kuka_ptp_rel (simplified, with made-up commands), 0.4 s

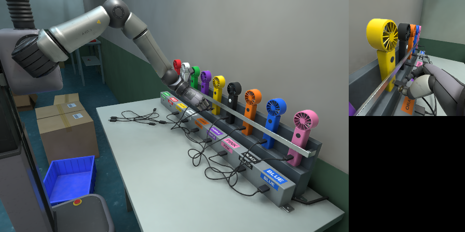R joints 122 0 -7 89 81 35 17, 623 -311 924, 68 -9 -73, -11 -99 2, 3, tips 13 28 104, 13 49 105, 6 38 53, -8 36 48. Torso joints 775. Base. Camera 107 -941 1269, 45 78 -43, 87 -49 1

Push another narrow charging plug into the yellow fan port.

PTP_REL {A1 1.14, A2 1.82, A3 0.22, A4 0.22, A5 -0.35, A6 -2.85, A7 -2.11}
GRIP(0.0)
